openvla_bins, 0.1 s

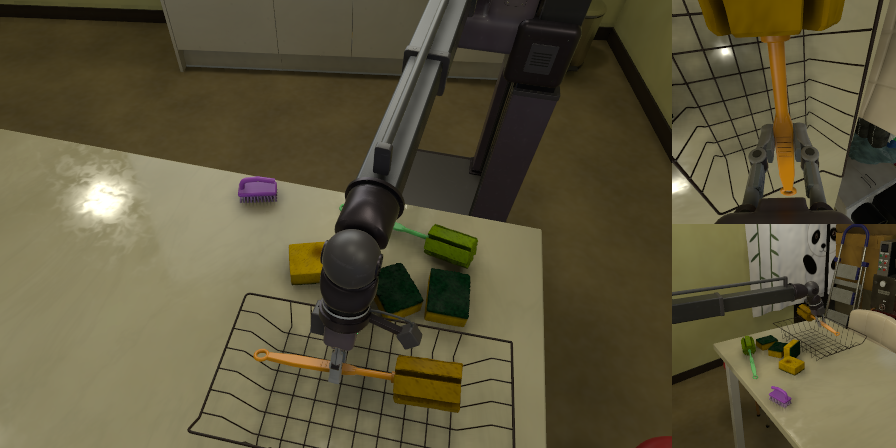R 2 209 697, -9 85 52, -25 49 -84, 16. Camera 801, 0 -63 -77

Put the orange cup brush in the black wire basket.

129 134 121 127 126 128 0
